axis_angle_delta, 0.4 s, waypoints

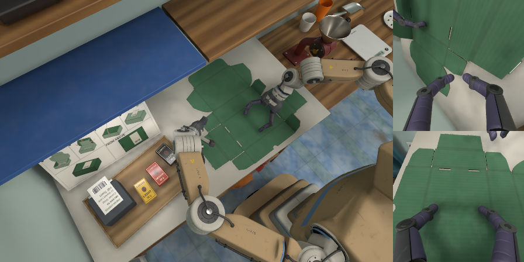R 485 22 867, -1 62 -78, 100 3 1, 79, tips 0 -49 146, 0 47 146. L 575 222 896, 27 -55 -79, -35 70 -62, 16, tips 0 16 146, 0 -16 147. Base. Camera 249 485 1874, 31 -22 -93, -57 -82 0

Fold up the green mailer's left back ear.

right position: -0.1 0.0 -1.0; rotation: -0.88 0.48 0.00 0.7; gripper: 8.1; thumb: 0.0 0.0 0.0; index: 0.0 0.2 0.1
left position: 0.1 -0.1 -0.3; rotation: -0.11 0.94 0.32 0.1; gripper: 1.6; thumb: 0.0 0.1 0.0; index: 0.0 0.0 0.1
base: 0.0 0.0 0.0
